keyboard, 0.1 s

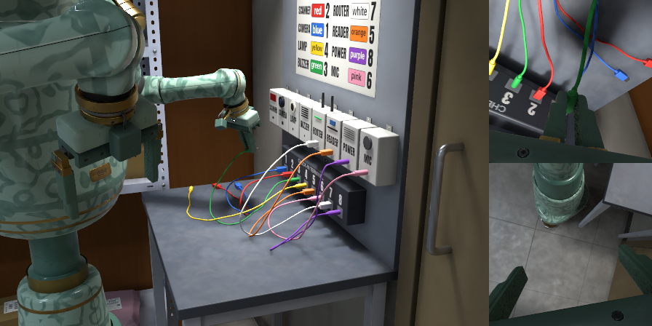R -176 229 627, -12 93 34, 72 -15 68, 110. L 10 396 1419, 27 93 26, -67 -2 74, 11. Base. Camera 1394, 0 30 95, 100 2 0

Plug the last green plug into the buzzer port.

L> d17 r12 s16 e5 x10
